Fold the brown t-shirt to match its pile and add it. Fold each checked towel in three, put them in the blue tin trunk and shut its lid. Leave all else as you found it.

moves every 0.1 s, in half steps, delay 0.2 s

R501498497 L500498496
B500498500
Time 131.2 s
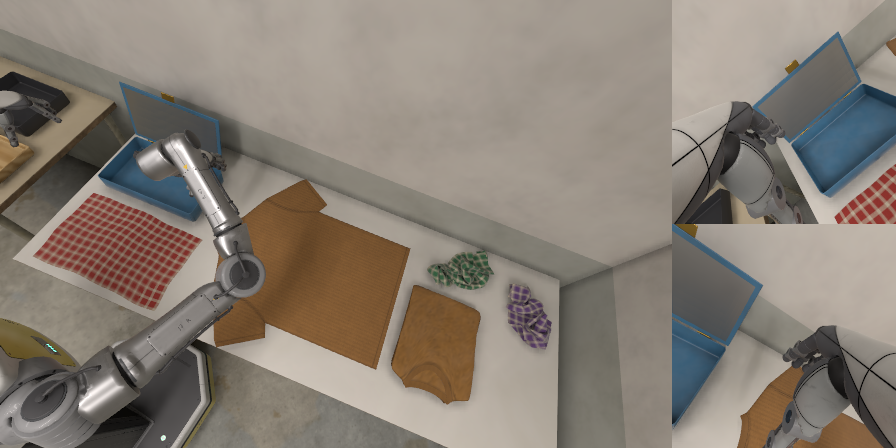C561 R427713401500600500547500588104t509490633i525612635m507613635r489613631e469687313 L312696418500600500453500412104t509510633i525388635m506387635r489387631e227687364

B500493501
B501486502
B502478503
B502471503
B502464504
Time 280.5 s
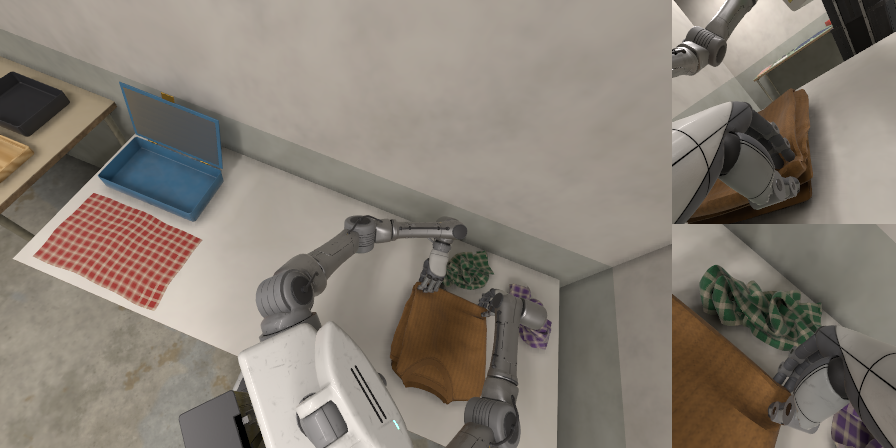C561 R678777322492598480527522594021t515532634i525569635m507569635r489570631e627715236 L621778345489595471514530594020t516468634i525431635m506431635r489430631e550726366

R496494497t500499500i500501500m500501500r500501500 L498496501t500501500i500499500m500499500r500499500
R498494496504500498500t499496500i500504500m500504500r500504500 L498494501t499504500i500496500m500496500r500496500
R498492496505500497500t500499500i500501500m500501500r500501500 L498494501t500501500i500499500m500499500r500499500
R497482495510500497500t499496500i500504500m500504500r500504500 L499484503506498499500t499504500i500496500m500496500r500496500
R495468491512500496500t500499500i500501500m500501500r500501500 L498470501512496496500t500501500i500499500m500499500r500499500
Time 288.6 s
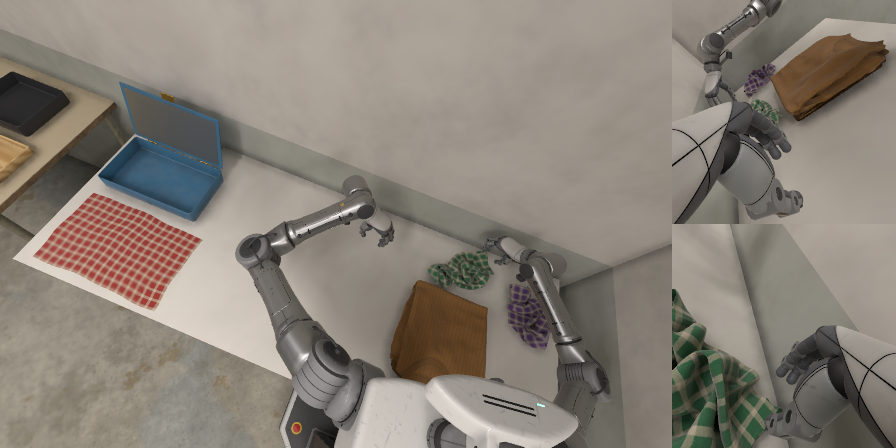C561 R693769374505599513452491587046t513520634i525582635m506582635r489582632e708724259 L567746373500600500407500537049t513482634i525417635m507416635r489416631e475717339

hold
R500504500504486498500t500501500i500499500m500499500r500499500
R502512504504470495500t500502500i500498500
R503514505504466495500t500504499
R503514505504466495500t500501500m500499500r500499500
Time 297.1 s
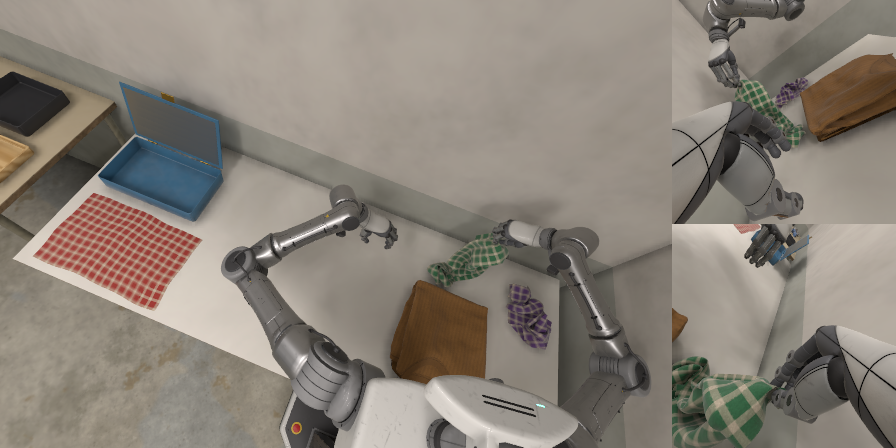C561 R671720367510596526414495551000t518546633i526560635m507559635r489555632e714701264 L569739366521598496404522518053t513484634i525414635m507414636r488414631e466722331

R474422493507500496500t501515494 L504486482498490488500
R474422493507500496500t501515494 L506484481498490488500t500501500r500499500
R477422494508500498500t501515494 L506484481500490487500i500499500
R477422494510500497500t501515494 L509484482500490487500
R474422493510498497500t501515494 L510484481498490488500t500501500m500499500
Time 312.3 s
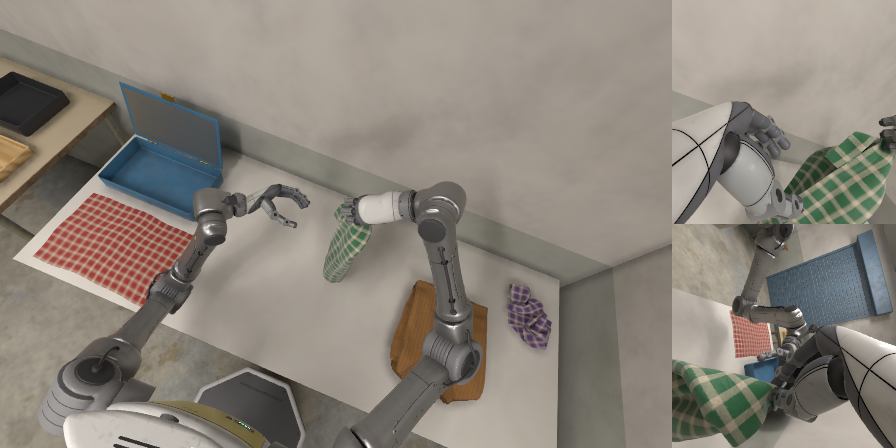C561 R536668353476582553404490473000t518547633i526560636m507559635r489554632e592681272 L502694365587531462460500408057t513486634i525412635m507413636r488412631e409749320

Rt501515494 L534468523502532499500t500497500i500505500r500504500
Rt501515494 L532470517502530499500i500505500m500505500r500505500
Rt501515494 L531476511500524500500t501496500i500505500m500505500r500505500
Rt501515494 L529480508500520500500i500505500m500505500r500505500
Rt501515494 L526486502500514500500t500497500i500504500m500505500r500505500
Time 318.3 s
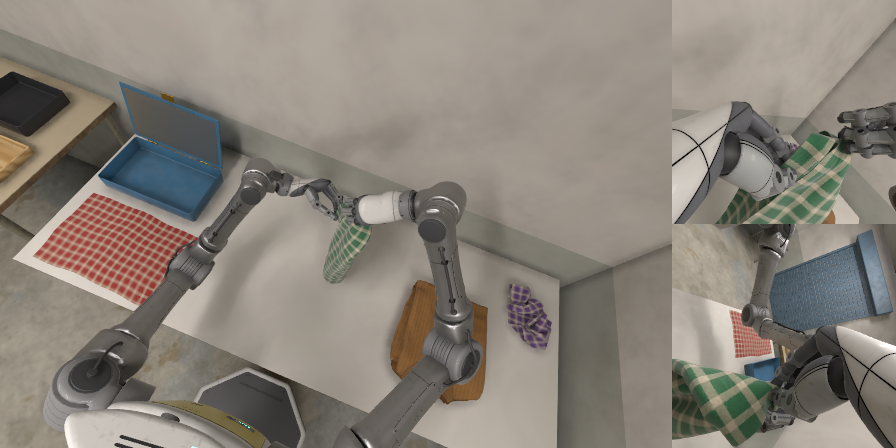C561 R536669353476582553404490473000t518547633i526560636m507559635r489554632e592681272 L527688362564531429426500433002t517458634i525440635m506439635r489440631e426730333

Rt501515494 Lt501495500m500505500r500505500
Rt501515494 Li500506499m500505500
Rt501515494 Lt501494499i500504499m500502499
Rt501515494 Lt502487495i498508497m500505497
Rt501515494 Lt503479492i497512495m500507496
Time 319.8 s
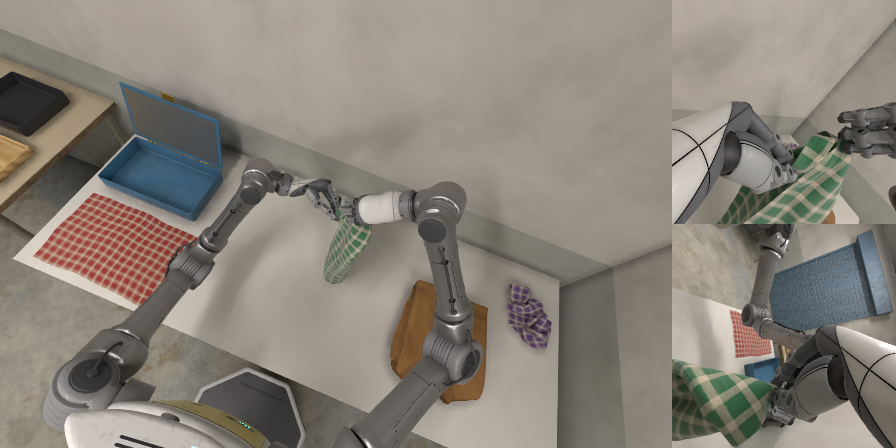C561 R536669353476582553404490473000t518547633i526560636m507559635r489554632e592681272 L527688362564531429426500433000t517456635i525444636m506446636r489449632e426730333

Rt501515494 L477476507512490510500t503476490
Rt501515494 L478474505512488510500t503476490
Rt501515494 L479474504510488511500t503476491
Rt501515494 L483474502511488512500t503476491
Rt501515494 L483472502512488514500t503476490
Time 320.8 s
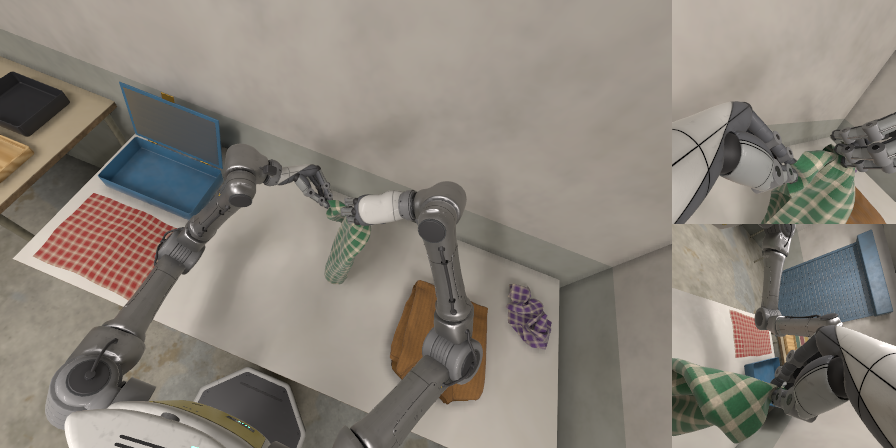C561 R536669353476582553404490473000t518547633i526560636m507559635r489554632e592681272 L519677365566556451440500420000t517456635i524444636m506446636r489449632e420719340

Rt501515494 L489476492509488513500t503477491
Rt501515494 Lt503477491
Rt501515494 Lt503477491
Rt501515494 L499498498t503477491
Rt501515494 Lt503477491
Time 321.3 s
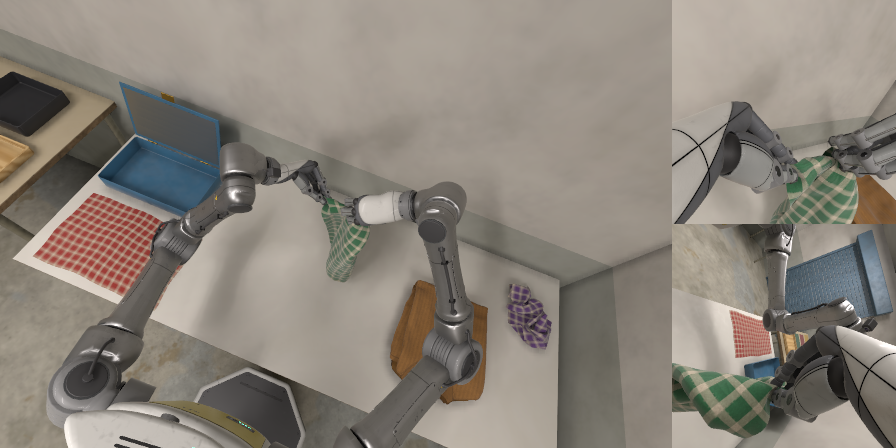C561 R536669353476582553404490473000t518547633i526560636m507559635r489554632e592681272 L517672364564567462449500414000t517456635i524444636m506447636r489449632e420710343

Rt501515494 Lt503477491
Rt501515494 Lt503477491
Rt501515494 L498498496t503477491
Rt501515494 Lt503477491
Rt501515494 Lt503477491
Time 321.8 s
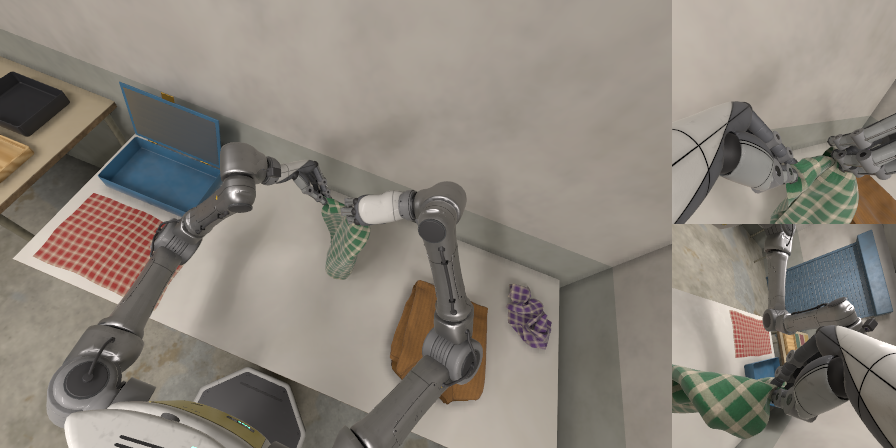C561 R536669353476582553404490473000t518547633i526560636m507559635r489554632e592681272 L517672364564567462449500414000t517456635i524444636m506447636r489449632e420710343

Rt501515494 Lt503477491
Rt501515494 Lt503477491
Rt501515494 Lt503477491
Rt501515494 Lt503477491
Rt501515494 Lt503477491
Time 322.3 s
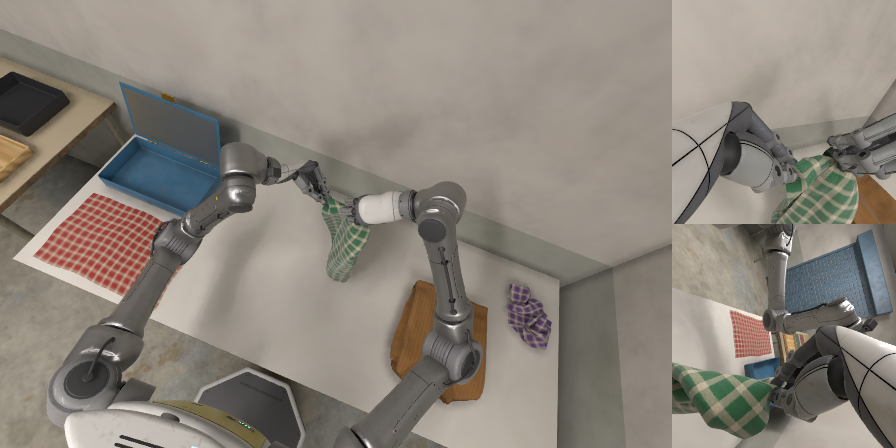C561 R536669353476582553404490473000t518547633i526560636m507559635r489554632e592681272 L517672364564567462449500414000t517456635i524444636m506447636r489449632e420710343

Rt501515494 Lt503477491
Rt501515494 Lt503477491
Rt501515494 Lt503477491
Rt501515494 Lt503477491
Rt501515494 Lt503477491
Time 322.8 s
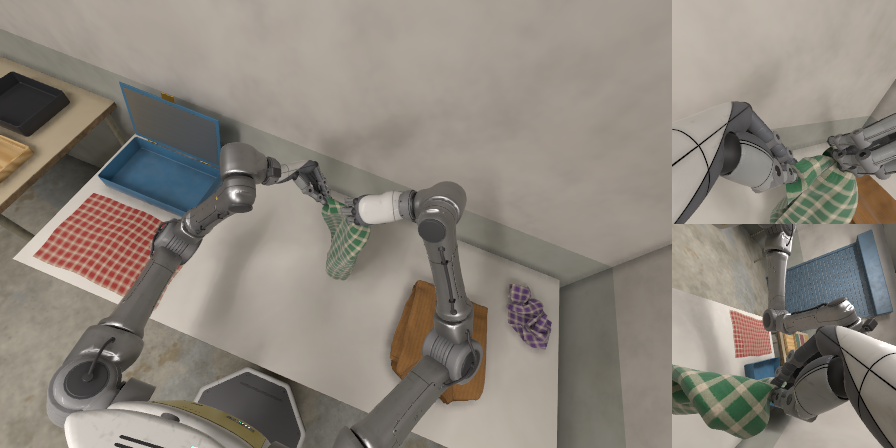C561 R536669353476582553404490473000t518547633i526560636m507559635r489554632e592681272 L517672364564567462449500414000t517456635i524444636m506447636r489449632e420710343

Rt501515494 Lt503477491
Rt501515494 Lt503477491
Rt501515494 Lt503477491
Rt501515494 Lt503477491
Rt501515494 Lt503477491
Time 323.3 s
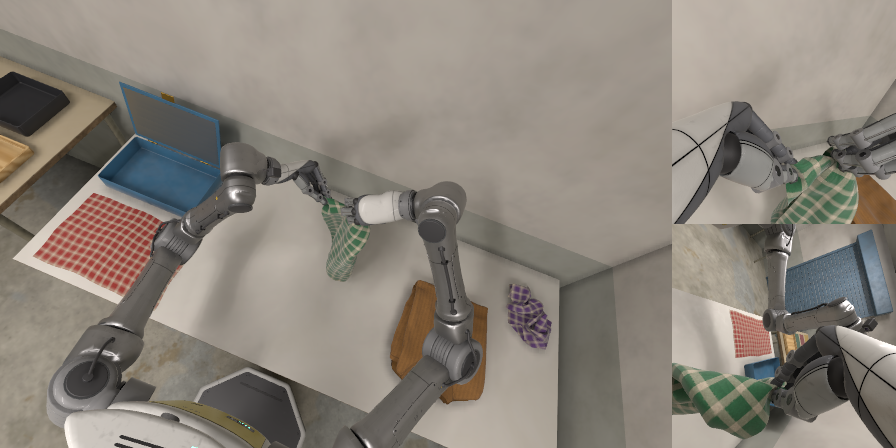C561 R536669353476582553404490473000t518547633i526560636m507559635r489554632e592681272 L517672364564567462449500414000t517456635i524444636m506447636r489449632e420710343

Rt501515494 Lt503477491
Rt501514494 Lt503477490
Rt500508497i497492497m499497498r500503500 Lt503477490
Rt499498500i498498499m499500499r500506500 L498496496t503477491
Rt498491502i499503500m500504500r500508500 Lt503477491
Rt499493502i500501500m500503501 L496496497t503476491
Rt498490501i500506500m500506500r500507500 L496494497t503477491
Rt499497500i500502500m500502500r500503500 L496492497t503477491
Rt499496500i500505500m500504500r500505500 L495492496t503477490
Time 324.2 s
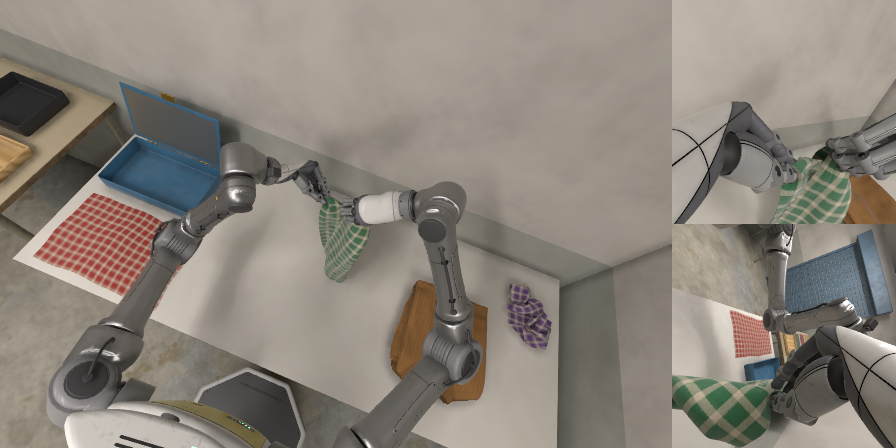C561 R536669353476582553404490473006t517540634i525562635m506562635r489561631e592681272 L517672364564567462449500414000t517456635i524444636m506447636r489449632e420710343

R499496498t500499500i500501500m500501500r500502500 L494494497t503477490
Rt499496500i500504500m500504500r500505500 L495492498t503477490
Rt500499500i500501500m500501500r500501500 L495492498t503477491
R498498496t499496500i500504500m500504500r500504500 L495492496t503477491
Rt500499500i500501500m500502500r500501500 L495492496t503477491
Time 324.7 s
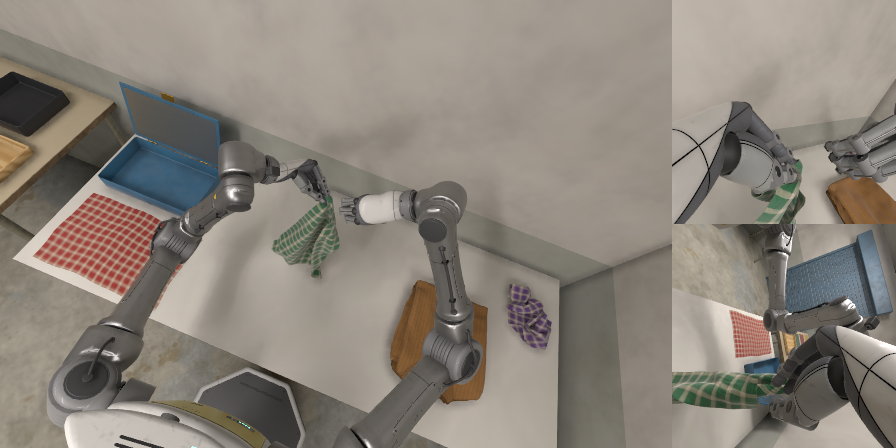C561 R537668353476582553404490473015t516535635i525566635m506566635r489567631e592681272 L516671364564567462449500414000t517456635i524444636m506447636r489449632e420709344

Rt499496500i500505500m500505500r500504500 L494490497t503476491
R501496497500502500500t500499500i500501500m500501500r500501500 L495490498t503477491
R504496495499504503500t499496500i500504500m500504500r500504500 L495488498501500502500t503477491
R510496493498508505500t500499500i500501500m500501500r500501500 L494486497t503477490
R517496489496512509500t499496500i500504500m500504500r500504500 L493484495502498504500t503477490
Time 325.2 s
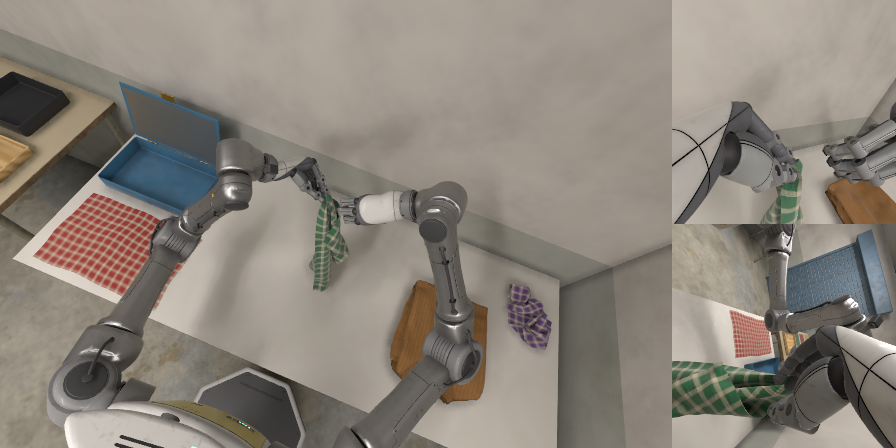C561 R537668353476582553404490473025t515530635i525571635m506571635r489572632e592681272 L515669363564567462449500414000t517455635i524444636m506447636r489449632e420707344

R525494487493516513500t500499500i500501500m500501500r500501500 L491482496504496503500t503477490
R528492485491520518500t499496500i500504500m500504500r500504500 L491482496504496503500t503477491
R531494486490524521500t500499500i500501500m500501500r500501500 L491482496503496505500t503477491
R535494484489528522500t499496500i500504500m500504500r500504500e526510459 L491480496503494505500t503477491
R535494484489528522500t500499500i500501500m500501500r500501500 L489478497503494505500t503476491
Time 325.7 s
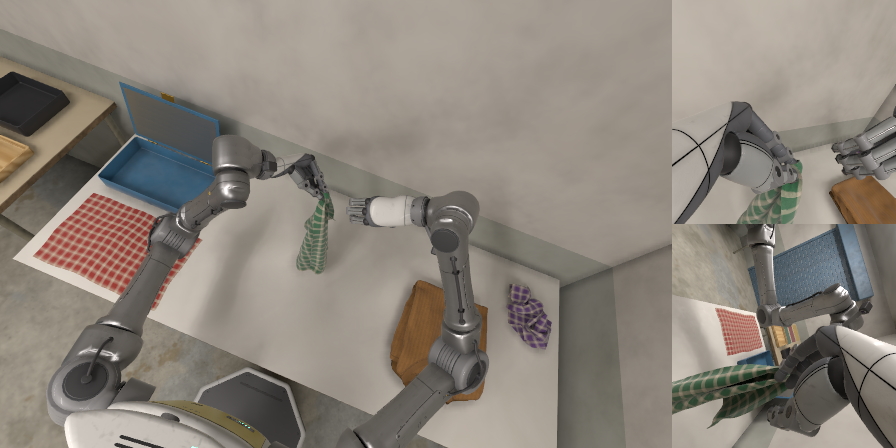C561 R542667351475582552403479486032t515527635i525575635m506575635r489575632e596684266 L514665363563569464450500413000t517456635i524444636m506447636r489449632e419704345

R532494483489528522500t499496500i500504500m500504500r500504500 L489478497503496505500t503477491
R528496485490526523500t500499500i500501500m500501500r500501500 L491478496503496505500t503477491
R524498490489526522500t499496500i500504500m500504500r500504500 L492480497503496505500t503477490
R518500491489522522500t499495500i500505500m500505500r500505500 L492482497502496504500t503477490
R512500494488520520500m500504500 L491484496502496504500t503477491
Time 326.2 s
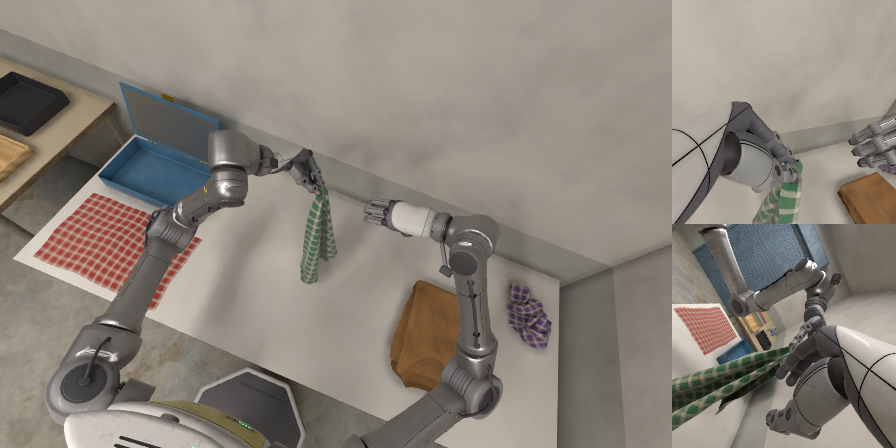C561 R552666347471582550410459513040t514523635i525579636m506579635r489580632e603687254 L512660363561573469454500411000t517455635i524444636m506447636r489449632e419697346

R508502494488518520500 L493484495502496504500t503477491
R507506492488516520500 L493484495502496504500t503477491
R507510492489516522500 L493482495502498504500t503477491
R508514494487516523500 L493482495502498504500t503477491
R508518494487514523500 L493482495502496504500t503477491e487472505
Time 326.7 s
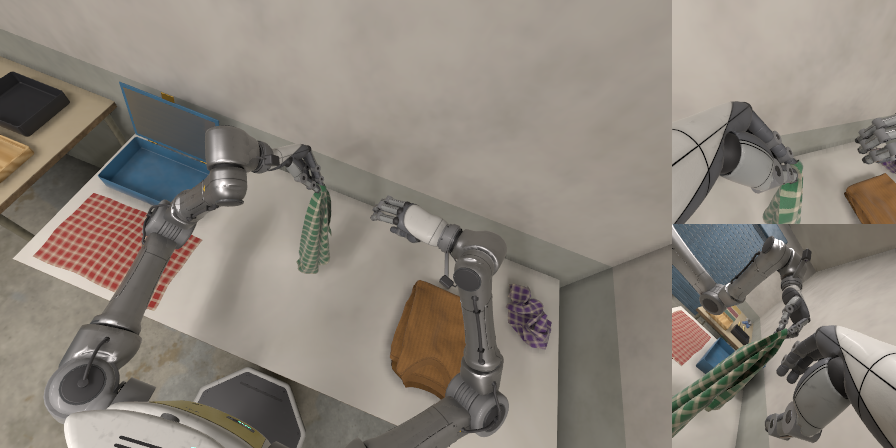C561 R556667345464581546423446534049t513518635i525584636m506583635r489584632e606691247 L511656362559576472458500409000t517456635i524444636m506447635r489449632e420692347

R507522492485512523500 L490482494502496504500t503477491e480466506
R504524491483512524500 L490480494502498504500t503477491e488470504
R504526491483512524500 L493482495502498504500t503477491e496476502
R504528491483512524500 L493482495502496504500t503477491e498480501
R504530491483512524500 L493484495502496504500t503477491e494478501
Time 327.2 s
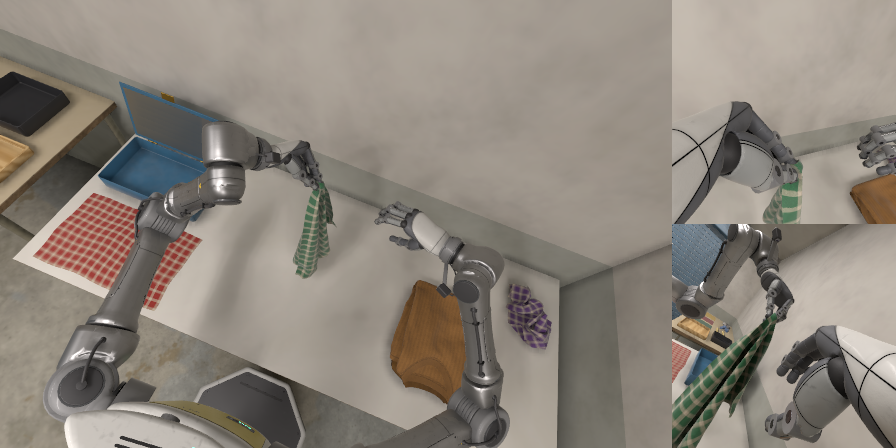C561 R558672344452578541442437551049t513518635i525584636m506583635r489584632e608696239 L509652362557578475460500408000t517456635i524444636m506447635r489449632e417685348

R503530492483510524500 L493484495502498504500t503477491e490474503
R503532492482510525500 L493486495502498504500t503477491e483474502
R501534493482510525500 L493488495t503477491e491476500
R501532493483510524500 L494486497501498502500t503477491e496484500
R500534491483512524500 L493488495501498502500t503477491e500492500
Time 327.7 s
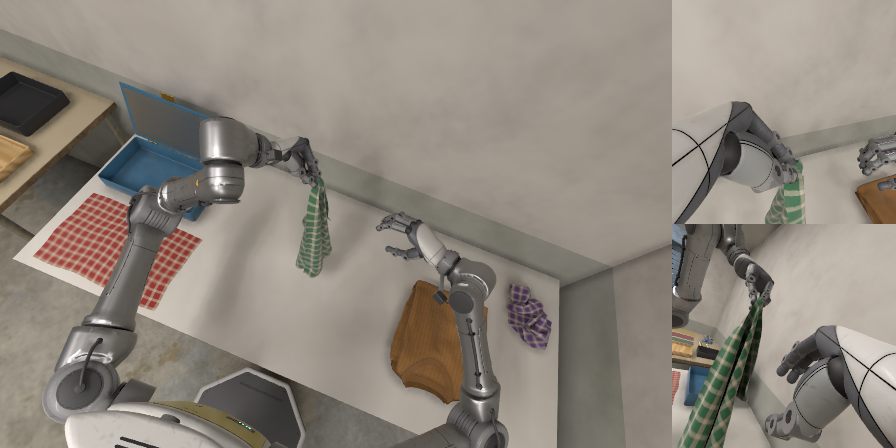C561 R559681342439571534463436567049t513518635i525584636m506583635r489584632e609702232 L509649361555581478463500407000t517456635i524444636m506447635r489449632e415678349

R500536491481512524500 L495490496t503477491e500494500
R501532493482512523500 L495490496t503477491e500494500
R498534492482512521500 L494496497501500502500t503477491
R497532495482512521500 L495496498t503477491
R495530496482512521500 Lt503477491
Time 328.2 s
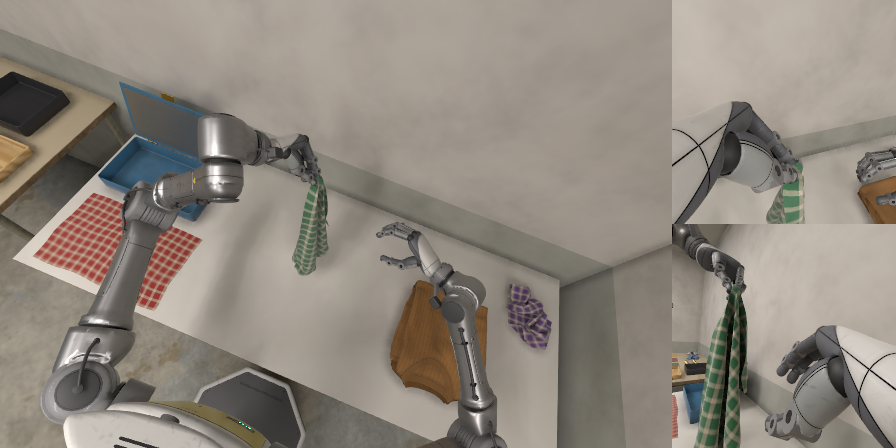C561 R560690340427561531485442580049t513518635i525584636m506583635r489584632e609706223 L508646360554582479464500407000t517456635i524444636m506447635r489449632e414674349

R495532494483512520500 Lt503477491
R493532495482512518500 Lt503477491
R491534496482512518500e505488484 Lt503477491
R489534497481512519500e506486486 Lt503477491
R487534496481512519500e504490487 Lt503477491
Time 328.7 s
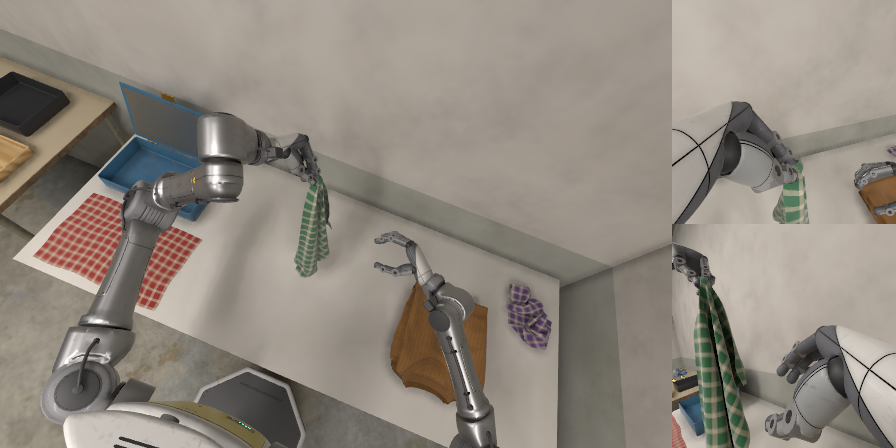C561 R559698339420552530502454589049t513518635i525584636m506583635r489584632e610707217 L508646360553582479464500407000t517456635i524444636m506447635r489449632e414673349

R487534497482512518500e503488489 Lt503477491
R486536498482512518500 Lt503477491
R485538497482512518500 Lt503477491
R483538498482512518500 Lt503477491
R484538499480512517500 Lt503477491
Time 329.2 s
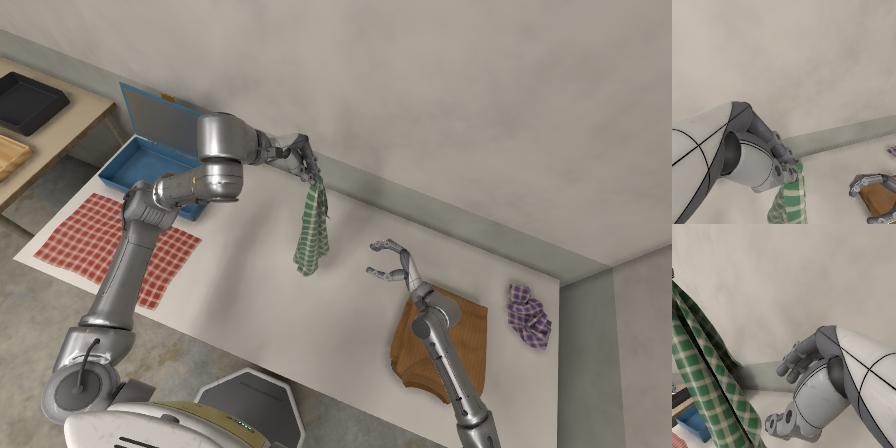C561 R556708338415542531521473594049t513518635i525584636m506583635r489584632e611702212 L508646360553582479464500407000t517456635i524444636m506447635r489449632e414674349

R481540498480512517500 Lt503477491
R478540498482512518500 Lt503477491
R480536497484510517500 Lt503477491
R488520499 Lt503477491
Lt503477491
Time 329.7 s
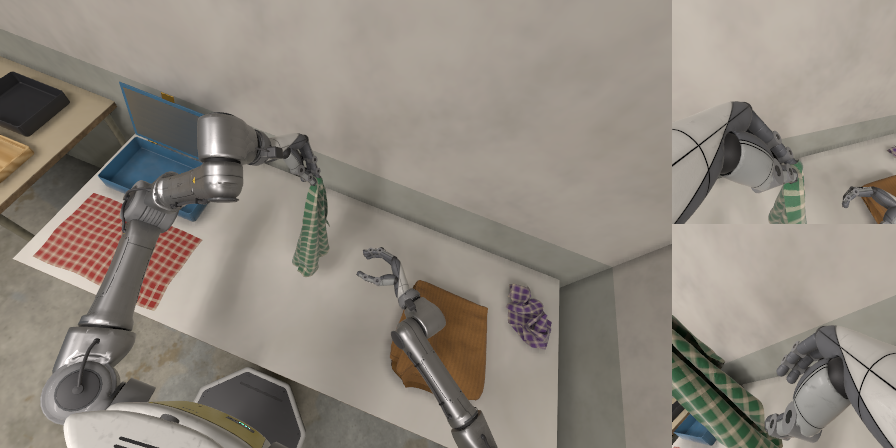C561 R552719338412533533533494594049t513518635i525584636m506583635r489584632e611703211 L508646360553582479464500407000t517456635i524444636m506447635r489449632e414674349

Lt503477491
Lt503477491
Lt503477491
Lt503477491
R496496497 L496498500t503477491
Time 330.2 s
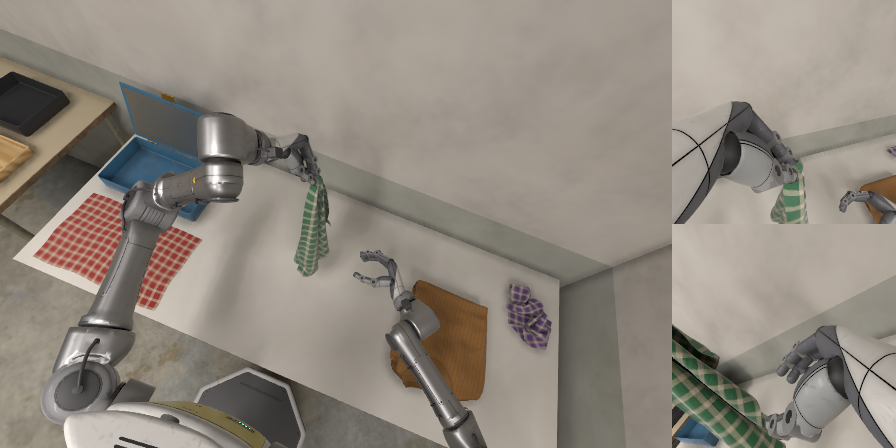C561 R551722338411531534536500593049t513518635i525584636m506583635r489584632e610709211 L508646360553582479464500407000t517456635i524444636m506447635r489449632e414674349

R495496498 Lt503477491
R495496498 Lt503477491
Lt503477491
Lt503477491
Lt503477491
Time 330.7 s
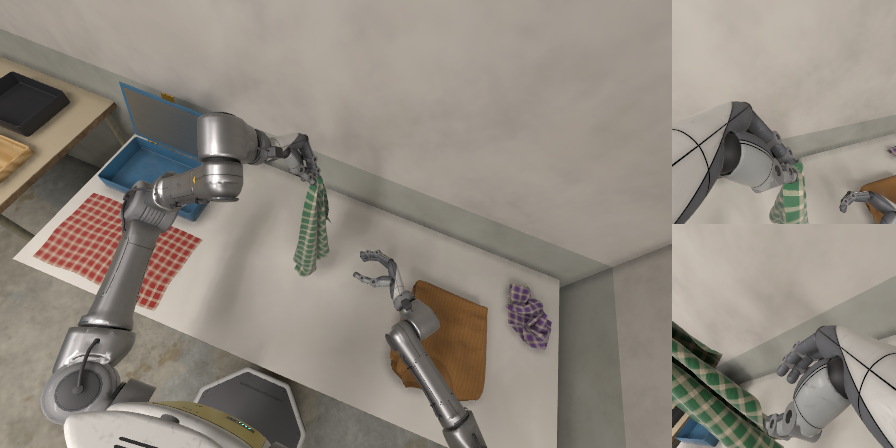C561 R551721338411531534536500593049t513518635i525584636m506583635r489584632e610709211 L508646360553582479464500407000t517456635i524444636m506447635r489449632e414674349

Rt500502500i500499500r500499500 Lt503477491
R495478512t500503500r500498500 Lt503477491
R493448535r500499500 Lt503477491
R489432548t500503500i500496500m500496500r500496500 Lt503477491
R487432549t500504499i500498500m500499500r500494500 Lt503477491
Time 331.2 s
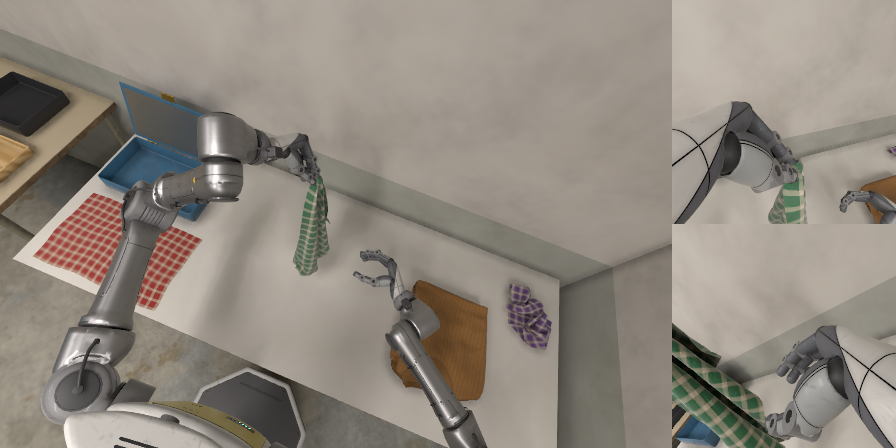C561 R551720339411531534536500593048t513520635i525583636m506583635r489584632e610709212 L508646360553582479464500407000t517456635i524444636m506447635r489449632e414674349

R485442544t501510498i500495499m500497499 Lt503477491
R481450537500502500500t500503500i500498500m500498500r500498500 Lt503477491
R478458532i500496500m500495500r500499500 Lt503477491
R476466528r500499500e492498545 Lt503477491
R474472527t500502500i500499500m501500500 Lt503477491
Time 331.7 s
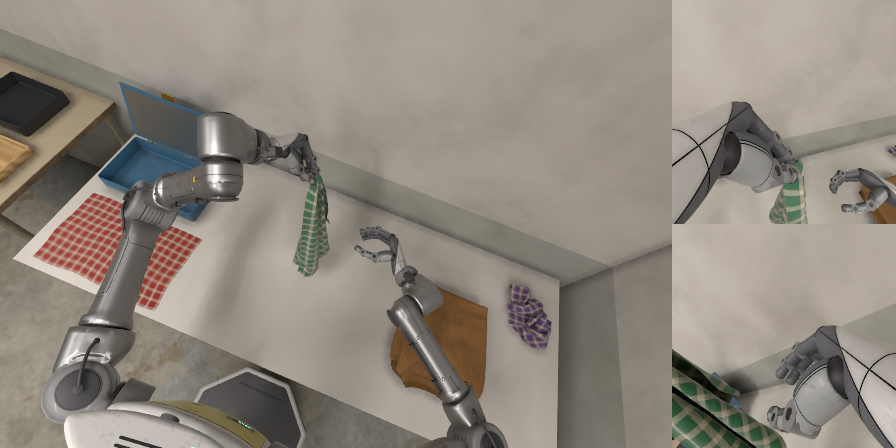C561 R548704352411531534536500593036t515528633i525579635m506580635r489577632e609705226 L508646361553582479464500407000t517456635i524444636m506447635r489449632e414674349

R470476525t501509498i500496499m500499499r500498500 Lt503477491
R466480522t500501500i500499500m500499500 Lt503477491
R464486518t500503499i500498500 Lt503477491
R472492512t500505499i499497500m500497500 Lt503477491
Rt500497500i500500501m500498500 Lt503477491
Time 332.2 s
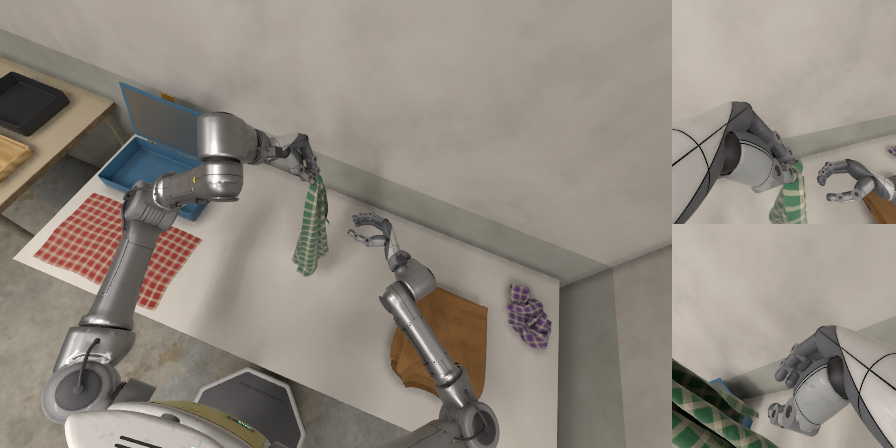C561 R541698359411531534536500593029t515531633i525574635m507577635r489576632e606706237 L508646360553582479464500407000t517456635i524444636m506447635r489449632e414674349

Ri500501500m500499500 Lt503477491
R496498497t499494501 Lt503477491
Lt503477491
R497498499 Lt503477491
Lt503477491
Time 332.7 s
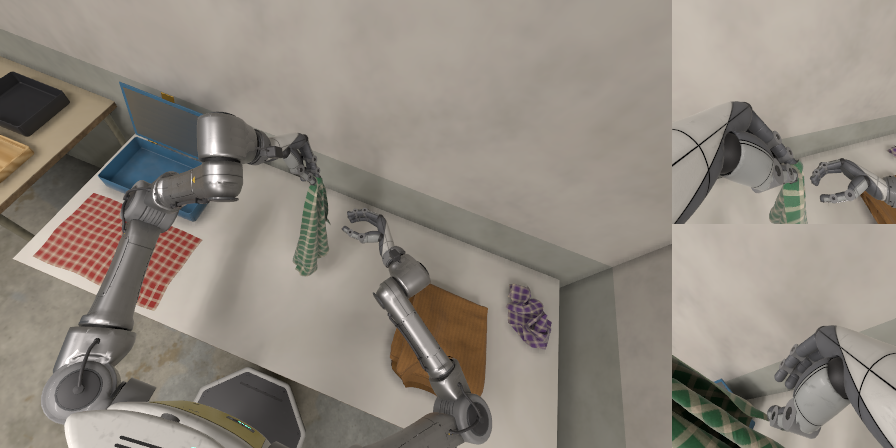C561 R538697361411531534536500593031t515528634i525574635m507574635r489575632e605708240 L508646360553582479464500407000t517456635i524444636m506447635r489449632e414674349

Lt503477491
Lt503477491
Lt503477491
Lt503477491
Lt503477491
Lt503477491
Lt503477491
Lt503477491
Lt503477491
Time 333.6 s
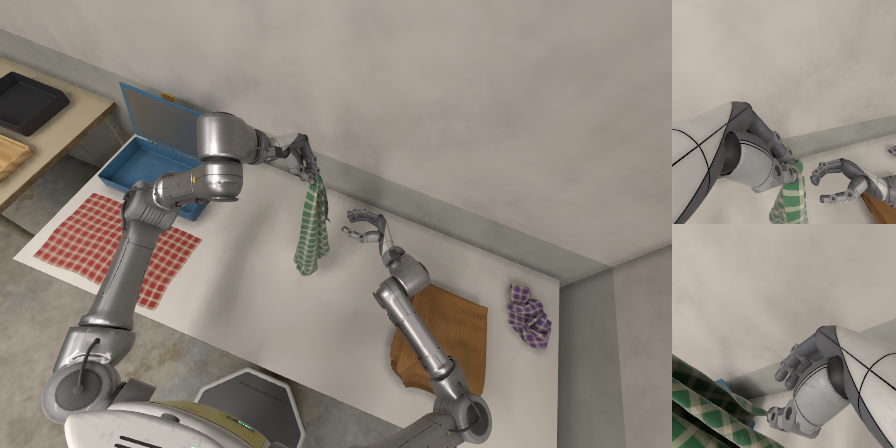C561 R538697361411531535536500593032t515526634i525575635m507574635r489575632e605708240 L508646360553582479464500407000t517456635i524444636m506447635r489449632e414674349

Lt503477491
Lt503477491
Lt503477491
R492500493500506500500t500499500i500501500m500501500r500501500 Lt503477491
R484504486500516500500 Lt503477491
R478508480500524500500t500498500i500502500m500502500r500502500 Lt503477491
R477506478500528500500 Lt503477491
R483504484500524500500 Lt503477491
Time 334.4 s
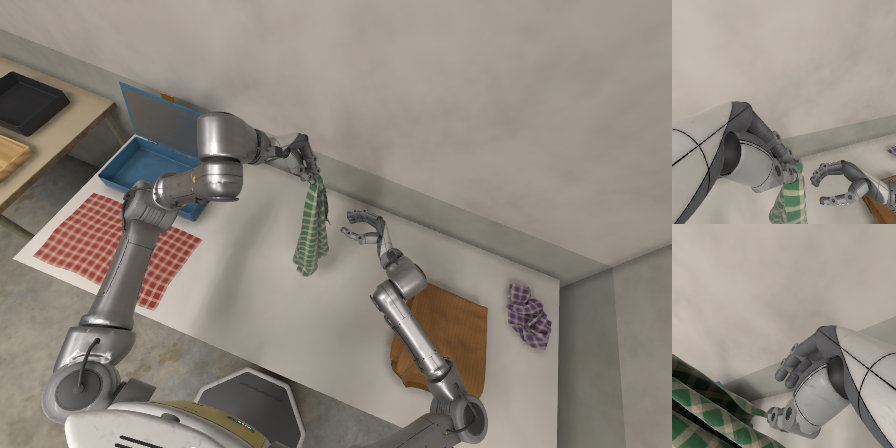C561 R537697360413531539541500591033t515526634i525575635m507575635r489576632e603713240 L508646360553582479464500407000t517456635i524444636m506447635r489449632e414674349

R489502492 Lt503477491
Lt503477491
Lt503477491
Lt503477491
Lt503477491
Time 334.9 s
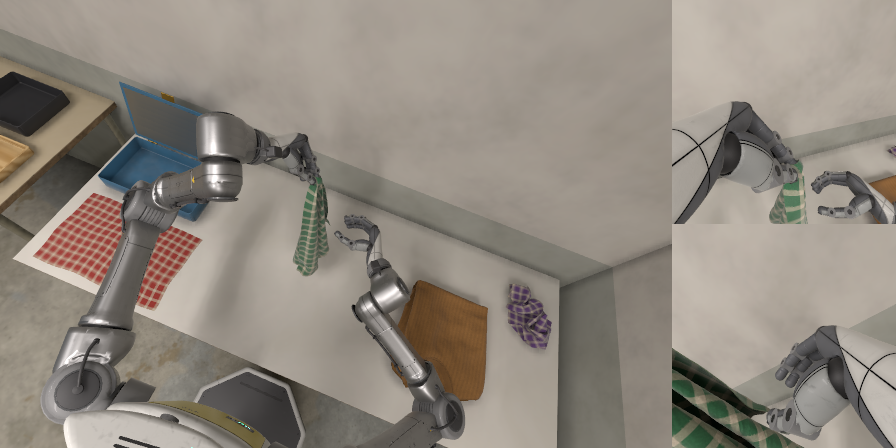C561 R534699358420531552555500584036t514525634i525577635m507577635r489577632e598725240 L507646360553582479464500407000t517456635i524444636m506447635r489449632e414674349

Lt503477491
Lt503477491
Lt503477491
Lt503477491
Rt500501500r500499500 Lt503477491
R487500505t500502500 Lt503477491
R473502514t500507499i500497500m500499500r500498500 Lt503477491
